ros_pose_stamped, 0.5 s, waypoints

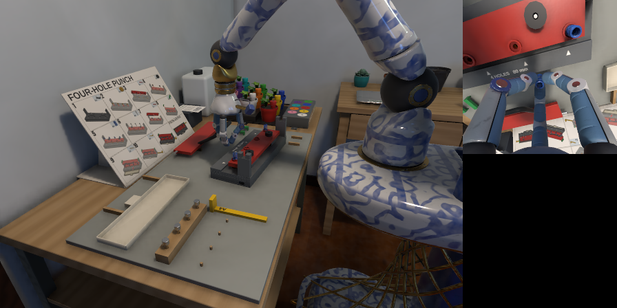R 507 -3 96, 0 0 -100, 79 61 0, 8, tips 0 -12 147, 11 6 147, -10 6 146. Base. Camera 209 743 453, 32 -83 -45, -94 -34 -3
pose: {position: {x: 0.5068, y: -0.0030, z: 0.0958}, orientation: {x: 0.439, y: 0.899, z: 0.001, w: 0.000}}
gripper: {position: 0.0083}
thumb: {thumb_x: 0.0000, thumb_y: -0.0125, thumb_z: 0.1466}
index: {index_x: 0.0105, index_y: 0.0061, index_z: 0.1466}
middle: {middle_x: -0.0101, middle_y: 0.0060, middle_z: 0.1463}
base: {forward: 0.0000, left: 0.0000, turn_left: 0.000}

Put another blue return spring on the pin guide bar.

pose: {position: {x: 0.4484, y: -0.0189, z: 0.1011}, orientation: {x: 0.477, y: 0.879, z: -0.002, w: -0.005}}
gripper: {position: 0.0000}
thumb: {thumb_x: 0.0000, thumb_y: -0.0057, thumb_z: 0.1436}
index: {index_x: 0.0025, index_y: 0.0008, index_z: 0.1420}
middle: {middle_x: -0.0030, middle_y: 0.0013, middle_z: 0.1423}
base: {forward: -0.0001, left: 0.0002, turn_left: 0.000}
